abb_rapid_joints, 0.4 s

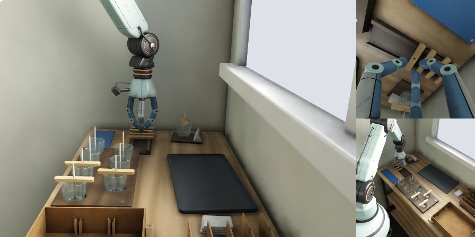R joints -33 43 94 -7 37 -52, 435 295 60, 0 0 -100, 0 100 0, 25, tips 0 -27 147, 15 9 147, -15 9 147. Torso joints 282. Base. Camera 475 -847 390, 6 96 -26, 100 -5 4
MoveAbsJ [-32.7,42.8,94.1,-6.8,37.3,-51.9], vmax, fine, tool0;
g_MoveTo 24.9;
Set_thumb [0.0,-26.8,146.6];
Set_index [14.6,8.6,146.5];
Set_middle [-15.2,8.9,146.8];
Set_torso [282.4];
Set_base [0.0,0.0,0.0];

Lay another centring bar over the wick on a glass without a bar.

MoveAbsJ [-32.6,43.2,94.2,-6.7,36.5,-52.0], vmax, fine, tool0;
Set_thumb [0.0,-26.7,147.1];
Set_index [14.7,8.7,146.5];
Set_middle [-15.8,9.0,147.0];
